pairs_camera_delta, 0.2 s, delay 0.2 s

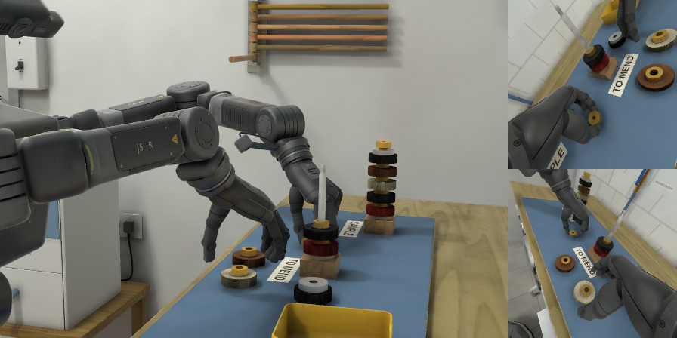R -22 121 1005, -12 90 42, 92 -6 38, 76, tips 15 1 124, 21 92 126, 4 92 125, -12 92 121, -28 94 107. L 100 125 1199, -1 98 18, -62 -14 77, 21, tips 14 -28 124, 23 -65 125, 6 -64 125, -10 -43 56, -22 -42 51. Camera 1233, 1 -98 -18

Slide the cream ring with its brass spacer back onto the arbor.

R: position x=+1 y=+3 z=+0 rotation rx=-0.1 ry=-0.1 rz=+0.1 thumb thumb_x=+0 thumb_y=+0 thumb_z=+0 index index_x=+0 index_y=+0 index_z=+0 middle middle_x=+0 middle_y=+0 middle_z=+0 ring ring_x=+0 ring_y=+0 ring_z=+0 little little_x=+0 little_y=+0 little_z=+0 | L: position x=+0 y=+1 z=+0 rotation rx=+0.1 ry=+0.0 rz=+0.0 grip=-16 thumb thumb_x=+2 thumb_y=-15 thumb_z=-4 index index_x=-2 index_y=+11 index_z=-3 middle middle_x=+0 middle_y=+4 middle_z=-2 ring ring_x=+0 ring_y=+0 ring_z=+0 little little_x=+1 little_y=+1 little_z=+0
